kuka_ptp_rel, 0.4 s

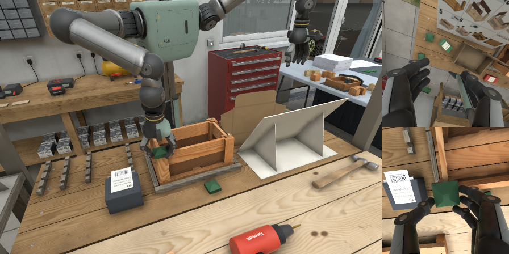R joints 102 49 -121 92 -71 13 60, 519 -337 1032, -12 4 -99, 31 95 0, 49, tips 0 -31 145, 23 34 147, 0 36 147, -23 21 145. L joints 138 45 -142 95 -73 30 -141, 541 383 1231, 0 0 -100, 0 -100 0, 64, tips 0 42 145, 23 -40 147, 0 -40 147, -23 -40 147. Torso joints 893. Base. Camera 1097 -586 1498, -71 48 -51, 58 81 -4

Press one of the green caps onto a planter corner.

R: PTP_REL {A1 1.49, A2 0.26, A3 0.65, A4 0.66, A5 -1.69, A6 0.74, A7 0.19}
R: GRIP(62.9)
R: SET_thumb({thumb_x 0.0, thumb_y -8.9, thumb_z 0.0})
R: SET_index({index_x 0.0, index_y 9.3, index_z -0.7})
R: SET_middle({middle_x 0.0, middle_y 8.4, middle_z -1.0})
R: SET_ring({ring_x 0.0, ring_y 13.8, ring_z 1.1})
L: PTP_REL {A1 0.05, A2 0.05, A3 -0.01, A4 0.06, A5 -0.02, A6 -0.02, A7 0.00}
SET_base({forward 0.0, left 0.1, turn_left -0.04})
